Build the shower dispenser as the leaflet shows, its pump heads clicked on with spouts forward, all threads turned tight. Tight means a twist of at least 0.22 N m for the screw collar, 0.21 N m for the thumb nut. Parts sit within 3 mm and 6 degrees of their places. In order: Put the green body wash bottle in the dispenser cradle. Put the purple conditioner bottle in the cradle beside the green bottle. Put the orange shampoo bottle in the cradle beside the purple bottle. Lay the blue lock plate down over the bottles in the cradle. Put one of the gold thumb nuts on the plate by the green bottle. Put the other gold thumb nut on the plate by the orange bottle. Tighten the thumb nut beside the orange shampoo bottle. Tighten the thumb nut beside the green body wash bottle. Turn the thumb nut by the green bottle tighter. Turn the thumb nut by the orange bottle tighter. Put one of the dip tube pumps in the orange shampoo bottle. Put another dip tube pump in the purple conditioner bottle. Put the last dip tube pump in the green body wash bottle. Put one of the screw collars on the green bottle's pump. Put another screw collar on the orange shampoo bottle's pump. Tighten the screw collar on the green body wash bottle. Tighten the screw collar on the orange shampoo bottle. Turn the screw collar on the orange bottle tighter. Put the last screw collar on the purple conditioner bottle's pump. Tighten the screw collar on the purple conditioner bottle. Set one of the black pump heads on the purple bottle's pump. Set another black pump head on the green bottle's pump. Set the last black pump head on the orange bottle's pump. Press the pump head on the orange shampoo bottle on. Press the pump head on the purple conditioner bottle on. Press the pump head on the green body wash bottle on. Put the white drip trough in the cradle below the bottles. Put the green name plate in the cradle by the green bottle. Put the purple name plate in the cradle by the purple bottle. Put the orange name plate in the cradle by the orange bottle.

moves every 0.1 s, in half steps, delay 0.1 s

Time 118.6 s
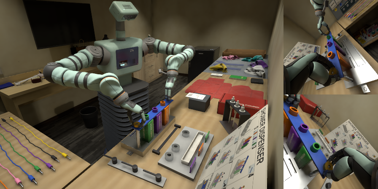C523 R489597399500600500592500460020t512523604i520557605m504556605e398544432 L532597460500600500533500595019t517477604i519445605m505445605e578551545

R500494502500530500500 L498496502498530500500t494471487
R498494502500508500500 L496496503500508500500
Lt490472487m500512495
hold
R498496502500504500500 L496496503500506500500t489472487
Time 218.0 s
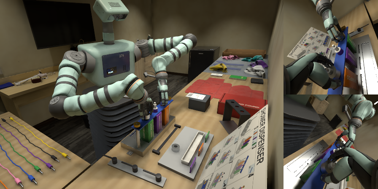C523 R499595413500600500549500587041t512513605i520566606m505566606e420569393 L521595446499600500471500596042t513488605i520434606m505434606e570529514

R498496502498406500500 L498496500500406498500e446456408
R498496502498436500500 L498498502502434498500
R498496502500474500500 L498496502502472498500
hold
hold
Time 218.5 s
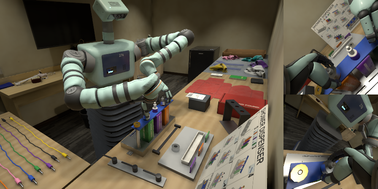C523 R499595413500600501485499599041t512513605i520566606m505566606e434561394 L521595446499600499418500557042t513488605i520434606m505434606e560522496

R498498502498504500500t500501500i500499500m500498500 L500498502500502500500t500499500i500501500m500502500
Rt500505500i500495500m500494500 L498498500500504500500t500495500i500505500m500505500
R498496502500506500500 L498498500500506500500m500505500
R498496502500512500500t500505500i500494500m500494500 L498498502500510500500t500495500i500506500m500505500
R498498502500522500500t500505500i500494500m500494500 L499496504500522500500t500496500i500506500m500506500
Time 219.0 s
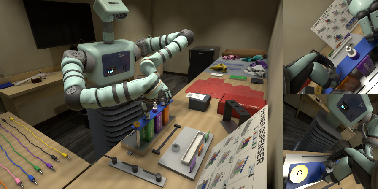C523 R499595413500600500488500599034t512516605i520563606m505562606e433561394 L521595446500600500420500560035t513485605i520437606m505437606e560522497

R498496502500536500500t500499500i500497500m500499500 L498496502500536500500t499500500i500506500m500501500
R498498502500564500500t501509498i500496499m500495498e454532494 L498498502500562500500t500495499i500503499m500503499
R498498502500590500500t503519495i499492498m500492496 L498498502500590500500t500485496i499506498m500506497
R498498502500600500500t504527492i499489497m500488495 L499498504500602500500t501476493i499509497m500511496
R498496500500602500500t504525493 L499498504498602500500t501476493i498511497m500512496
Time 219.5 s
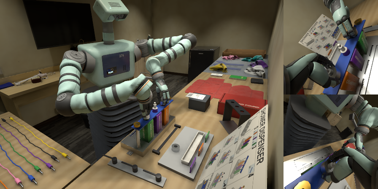C523 R499595413500600500537500593030t511517604i520559606m505559605e423567393 L521595446500600501457499591030t514483604i520441605m505440605e569529510

R498496500500598498500t504525493i498487497m499487496e441516501 L498498502498600500500t501476493i498512497m500513496
R498496502500594498500 L498498502500596502500
R498496502500592500500t504525492 L500496500500592502500
R498496502500588500500 L502496498498586500500e502512500
R498496502500590500500e502502502 L502498500498588500500
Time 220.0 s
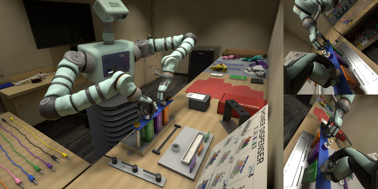C523 R499595413499600500597501526028t512518605i520559606m505558605e408569392 L521595446500600501548499588028t514481604i520441605m504440605e573528524

R498496502500596500500 L498496502500598500500
R498496502500600500500 L496496501500604502500
R498496502500604500500 L496496501498606502500
R500496502500604500500 L496496503498604500500
R501496504498602502500 L496496503500604498500
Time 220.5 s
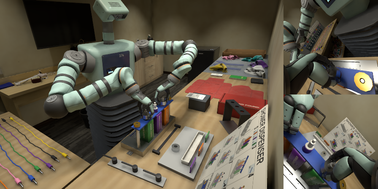C523 R499595413500600501579501438028t512518604i520559606m505558606e416567392 L522595446499600500599501515028t514481604i520441605m504441605e571539514

R499496504498582502500 L496496501500586498500
R498494502498542500500 L496496501500544500500
Lt498476493
hold
hold
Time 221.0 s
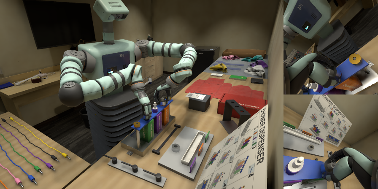C523 R499595413501600500532500405028t512518604i520559606m505558606e431556392 L521595446498600500591501458028t515482604i520442605m504441605e565541501

R498496502500494502500t502514497i499493498m500493498 L496496503500494498500t498486497i499507499m500506498
R498498502500484500500t500501500i500499500m500499500 L496498503500482498500t500499500i500501500m500501500
R498498502500452500500t500499500i500501500m500501500e457548500 L498498502502452498500t501501500i500499500m500499500
R496498503500420502500t500499500i500501500m500502500 L498498500502422498500t501501500i500498500m500498500
R496498503500408500500t500498500i500502500m500502500 L498498500500408500500t501501500i500497500m500498500e527488566
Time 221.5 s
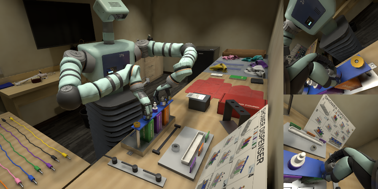C523 R499596413500600501549500413031t512517605i520561606m504560606e426561392 L521595446500600500597500476031t515484605i520441606m504440606e567541505

R498498502500406498500t500498500i500502500m500502500 L498498502500406500500t501502500i500497500m500497500
R498498502500404498500t500494499i500506499m500507499 L501498504500406500500t499504500i500495500m500495500
R498498500500404500500t500496499i500504499m501506499 L500496502498406500500
R498496498500408498500t500498500m501503500e474506501 L498496500498410500500t498502500m501497500
R498498500502412498500m501500500 L498498502500414500500t498500500
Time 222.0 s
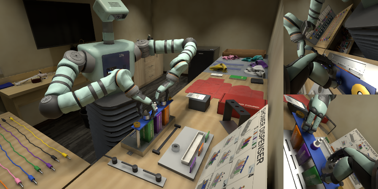C523 R499596414499600500599501484041t512512604i520566605m505566605e408568392 L521595446501600500579499561040t515488605i520435606m504435606e573534522

R500498500500412500500 L498498502500412500500
R500496500500410500500t501501500 L498496500498410500500
R500496502500410500500 L500496500498408500500
R498498502500408500500 L500496500498406500500
R498498502500404500500 L498494498498404500500
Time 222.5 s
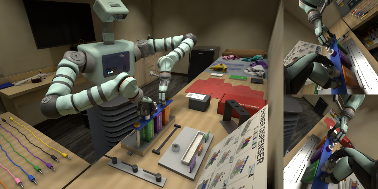C523 R499596413500600500577500564041t513512604i520566605m505566605e412568391 L521596446500600501507499600041t513488605i520434606m505434606e572530521

R498496502500404500500 L498496498500404500500
R498496502500406500500 L498498500500404498500
R498496502500408498500 L498496500500406498500e446454406
R498496502500434498500 L498494500502434498500
R498496502498474500500 L498496502502472498500
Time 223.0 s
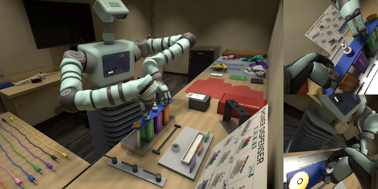C523 R499596413500600501497499600041t513513604i520566605m506566605e431561393 L521595446499600499426500567041t513488605i520434606m505434606e563525500

hold
hold
Rt500501500i500499500m500499500 Lt500498500i500502500m500502500
R498498502500504500500t500505500i500495500m500495500e500510502 L500496500500504500500t500494500i500506500m500506500
R498498502500508500500 L498496500500508500500
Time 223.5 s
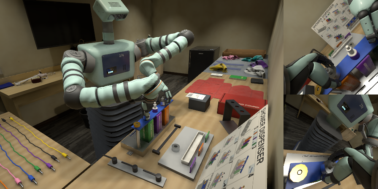C523 R499596413500600500485500599041t513513604i520566605m505566605e434560394 L521595446500600500418500558041t513488605i520434606m505434606e560522496

R498496502500510500500i500495500m500495500 L498498502500510500500t500495500i500506500m500506500
R498496500500520500500t500504500i500496500m500495500 L499498504500520500500t500499500i500506500m500501500
R498498502500536500500t500499500i500496500m500495500 L499498504500536500500t500499499i500502499m500502499
R498498502500564500500t500503499i500499500m500498499 L498498502500564500500t500489498i499505499m500506498
R498498502500590500500t502513497i500496499m500495498 L498498502500588500500t501480495i498509497m500510496
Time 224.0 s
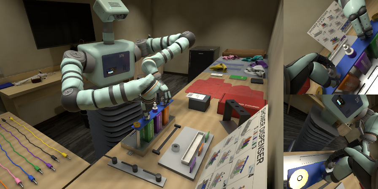C523 R499596413500600500503500600032t512516605i520560605m506560606e430563393 L521595446500600500430500572032t513484605i521441606m505439606e564526501

R498496502500602500500t503523494i499492498m499492496 L499498504500600500500t501475493i498512497m500512496
R496496501500602500500t504525493i499490497m499489496e429520499 L498498502498604500500
R498496500500598498500i499488497m499488496 L500498502498600500500i499512497m499513496
R498496502500596498500 L500498502500596500500
R498496502502594500500 L500498502500594502500
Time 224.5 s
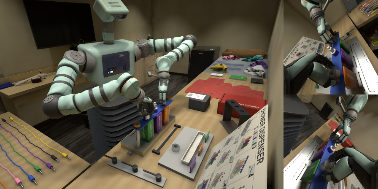C523 R499596413500600499581501558028t512519604i520560605m505559605e411568392 L521595446500600501514499599028t514481604i520442605m505440605e572531522

R498496502502592500500 L502498500498590502500e502518500
R499496504500592500500e508502499 L502496498498592502500
R501496504498598500500 L498496500500598502500
R501496504500604500500 L498496500500602502500t500476492m500512496
R500496502500604498500 L498496500500604500500
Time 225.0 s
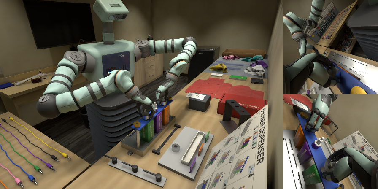C523 R499596413499600501596501472028t512519604i521560605m505559605e410566391 L521595446500600500586500551027t514482605i520442605m505441605e572536520

R498496502498604500500 L496496501500606500500
R499494504498604502500 L496496501500604500500
R500494502498580500500 L496496501500580500500
R500494502496538501500 L496494501500540500500
R498494502498510500500e513496504
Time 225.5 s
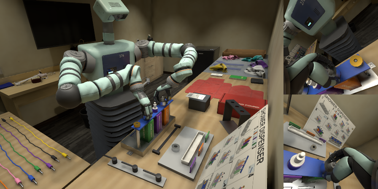C523 R499596413500600501536501407028t512519604i521559605m505559605e430556391 L522596446499600500593501462027t514481604i520442605m505441605e566542502

hold
Lt498476492
Rt505524493i498488497
R498494502500496500500t503512497i499494499m500494498 L496496501500496498500t499487497i499506499m500506498
R498496502500492500500t499500500i501500500m500499500 L496498501500490498500t501500500i500500501m500501500
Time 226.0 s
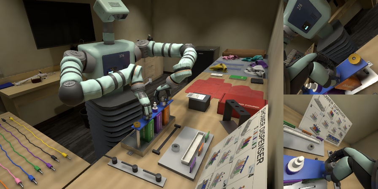C523 R499596413500600500532500405028t512519604i521559605m505559605e431555391 L522595446499600500591501458028t514482604i520442605m505441606e565542501

R498498502500470500500t500499500i500501500m500501500 L496498501502468500500t500501500i500499500m500499500
R498498502500434500500t500499500i500501500m500502500 L498498500502434500500t500501500i500498500m500498500
R498498502500412500500t500498500i500502500m500502500 L498498500500412500500t500501500m500498500e528492564
R498496502498406498500t500498500i500502500m500503500 L498496502500406500500t501502500i500497500m500497500
R498496502500404498500t500495500i500505500m500506500 L498496502500406500500t500505500i500494500m500495500
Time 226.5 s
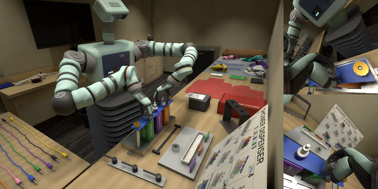C523 R499596414499600501570501428033t512516604i521562605m505561605e420566392 L521596446500600500600500502033t514485605i521439606m505439606e570541511

R498498500500404498500t500496500i499503500 L500498502500406500500t499504500
R498498500500406498500t501498500m501503500 L500498502498408500500t499502500
R498498500500410500500m501500500 L498496502498412500500t499500500i499499500
R500498500502414500500 L498496502500414500500t499499500
R500496500502412500500e517504503 L496498501500412500500
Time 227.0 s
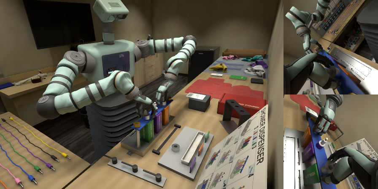C523 R499596414499600500600501509041t512512604i520566605m505567606e407568391 L521596446500600500562500579042t514488605i520434606m505434606e573531524

R498496500500410498500 L498496500498410500500
R498498500500408498500 L500496498498406500500
R500498502500406500500 L500496498498404500500
R500496502500404500500 L500496498498404500500
R498496502498404500500 L498498500500404500500e465480411
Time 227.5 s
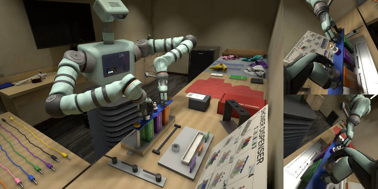C523 R499596413500600501557500582041t513512604i520566605m506566606e417567392 L521596446499600500480500598041t513488605i520434606m505434606e571532517

R498496502498406500500 L498496500502404498500
R498496502500418500500 L498496502502418498500
R498496502500454500500 L498496502502454498500
L498496502502484498500
hold
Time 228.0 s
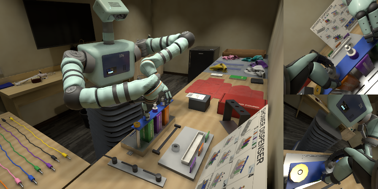C523 R499596413500600501485499599041t513512604i520566605m506566606e434560394 L521596446499600499419500558041t513488605i520434606m505434606e561524497

hold
R498498502500502500500t500504500i500496500m500496500 L500498502500502500500t500496500i500505500m501505500
R498498502500504500500t500505500i500495500m500494500 L500498500500506500500t500495500i500506500m501506500
R498496502500508500500t500505500 L498498500500508500500t500495500i500506500m500506500
R498496502500510500500t500504500i500495500m500494500 L498496502500510500500t500495500i500507500m500506500
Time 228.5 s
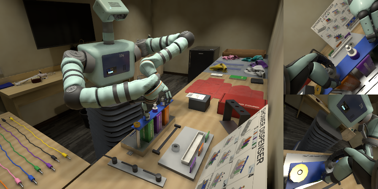C523 R499596413500600500486499599036t513515604i520563605m506563606e434560394 L521596446500600500419500559035t513485605i520437606m506437606e561524497

R498498500500520500500t500499500i500498500m500494500 L499496504500520500500t499500500i500507500m500501500
R498498502500536500500t500504500m500498499 L498498502500536500500t500495499i500504499m500503499
R498498502498564500500t501514498i499495499m500495498e452530495 L496498503500564500500t500485497i499507498m500508497
R498496502498590500500t503524494i499491498m499492496 L496498503500590500500t502476493i499510496m499512495
R496496503500600498500t504524493i499489497m499489496 L498498502498600500500t502475492i499512496m499513495
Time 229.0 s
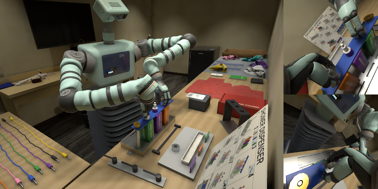C523 R499596413499600500518500598030t512517605i520560605m506559605e427564392 L521596446500600500441499581030t513483605i520441606m505440606e567529505

R496496501500602498500t504525492i499486496m499487495 L499496504498602500500t501475492i498513496m500514495e526506585
R498496500502600500500 L499496504500600500500
R498496502502596498500e453504501 L498498502500598502500
R498496502500592498500 L500496502498594502500
R499496504500590500500 L502496500498590500500e502518498
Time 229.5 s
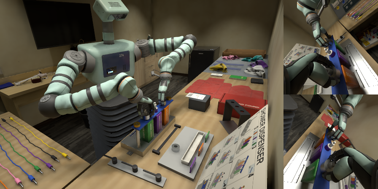C523 R499596413500600500591500542028t512519604i521560605m505559605e408567391 L521596446500600501532499595028t514481604i520442605m506440605e573530523

R499496504500592500500 L502496498498592500500
R499496504500598500500 L498496500498598502500
R501496504500602500500e553498500 L496496503500602502500
R501496504500604500500 L496496503500604500500
R498496502498604500500t506524492 L496496501500606500500
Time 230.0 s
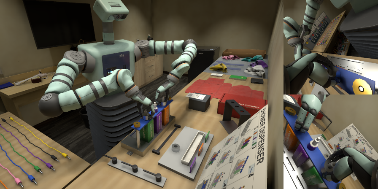C523 R499596413500600501589501454028t511519604i521559605m505559605e412566391 L521596446500600500594500533028t514482604i520442605m506441605e572539517

R499496504498604502500 L498496500500606500500
R501494504498578500500 L498494502500580500500
R500494502498536500500 L496494503500538498500
R500494502498510502500
L496494503500502498500
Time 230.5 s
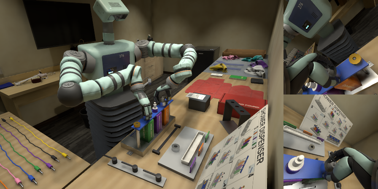C523 R499596413501600501532501405028t511519604i521559605m505558605e431555391 L521596446499600500591501458028t515482604i520442605m506441605e565542501

Lt498475492m499512495
R498494502500496500500t503513497i499493498m500494498 L498496500500496500500t499487497i500506499m500506498
R498494502498490500500t500501500i500500501m500499500 L498496500500490500500t500499500i500499500m501500500
R501496504498466502500t500499500i500501500m500501500 L498496502500468498500t500501500m500499500
R499498504500430502500t500499500i500501500m500502500 L498498502502432498500t500501500i499499500m500499500
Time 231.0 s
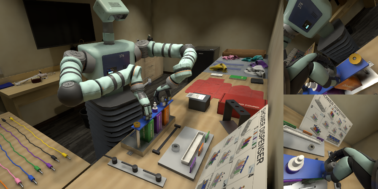C523 R499596413501600500534500406029t512518604i521560605m505559605e430556391 L521596446499600500592501461030t515483605i520441606m506440606e566542502

R496498503500406500500t500498500i500502500m500502500 L498498502502406500500t500502500i499498500m500498500e529490568
R498496500500400500500t500498500i500502500m500502500 L498498502500400500500t501502500i500498500m500497500
R498496502498398500500t500494500i500506500m500505500 L498496502498398500500t500505500i500494500m500494500
R498498500500398498500t501496500i499505500 L501498504500398500500t499503500
R498498500500400498500t501498500i499502500e466508502 L500498502500400500500t498501500
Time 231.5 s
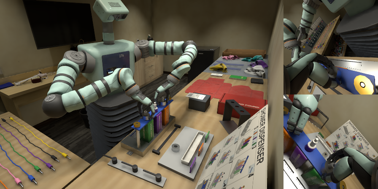C523 R499596414499600500593501462037t512514605i521564605m505563606e411567391 L521596446500600500591500542037t515487605i520437606m506436606e572538519

R500498500500404498500 L498498502500406500500i500499500m499500500
R500498500502406500500 L496498503500408500500
R500496500500404500500m501500500 L498496502500406500500
R498498502500416500500 L500494500496416501500
R500496502500452500500 L500494498496452501500
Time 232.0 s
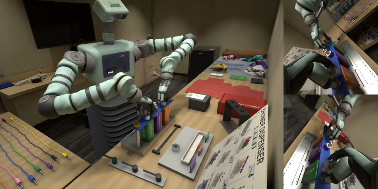C523 R499596413500600500586500551042t512512605i520566606m505566606e410567391 L521596447500600501522499597041t513488605i520434606m505434606e573530523

L500496498498484500500
L498496500
hold
R496498503t500504500i500496500m500496500 Lt500496500i500504500m500505500
R498498502500502500500t500505500i500495500m500494500 L498498502500502500500t500495500i500505500m500506500
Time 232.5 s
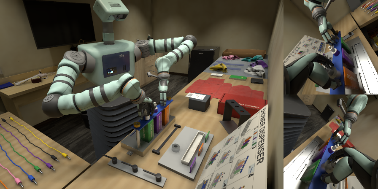C523 R499596413500600500573500568041t512512605i520566606m506566606e413567391 L521596446499600499501501600041t513488605i520434606m505434606e572532521

R500498502500504500500t500505500i500495500 L498498502500504500500t500495500i500505500m500506500
R498498502500508500500t500505500i500494500m500494500 L500498502500508500500t500495500i500506500m500506500
R498496502500512500500t500499500i500494500m500497500 L498498502500512498500t499500500i500506500m500501499
R498496500500522498500t500501500i500499500m500498500 L498498502500522498500i500506500
R498498500500540500500t501512498i499496499m499495498e482508503 L498498502502540500500t500492498i500503499m500505498
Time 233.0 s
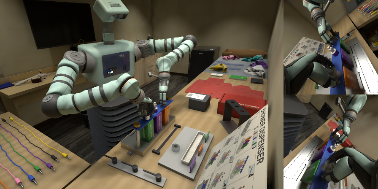C523 R499596414500600500577500564032t512516605i520559606m506560606e412567391 L521596446500600499507501600031t513484605i520441606m505440606e573532522

R498498500500564500500t502521495i499493498m499492497 L499498504502564500500t501481496i499506498m500509498
R498498502498580500500 L498498502500582500500t502474492i499510496m500513496
R498498502500588500500t503520494i499490497m500490496 L500498500500588500500t501475493i499512497e501508494
R498496502500590500500t503523494i498488497m500487496 L500496500498590500500m500514495
R498496502500592500500t503524492i498487496m500486495e529500501 L498496500498592502500i498512497
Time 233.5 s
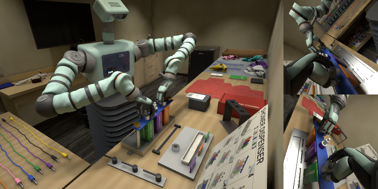C523 R499596413500600500600500507029t512518604i520559605m505560605e407566391 L521596446500600501563499577028t514482604i520442605m505441605e572530523

R500496502500594500500 L498496502500594500500
R498496502500594500500m500487495 L496496503500596500500t501475492
R498496502500594500500 L496496501500596500500
R498496502500594500500 L496496501500594500500
R498496502500588500500 L496496503500588498500
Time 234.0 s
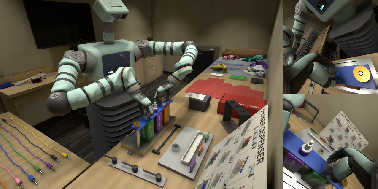C523 R499596413500600501568500427028t512518604i520558605m506559605e420564391 L522596446499600500600501499028t515482604i520442605m505441605e569540510

R498494500498554500500 L496496503500556498500
R498494500498518502500
R498496502500504502500
Rt504525493
Lt499475492
